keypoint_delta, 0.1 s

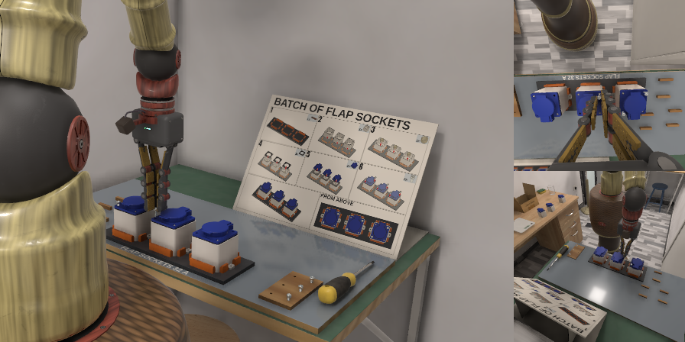R -173 440 1121, 0 100 0, -83 0 56, 8. Camera 559, 1 31 95, 100 -5 0

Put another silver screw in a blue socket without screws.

R500504500496501502503501497
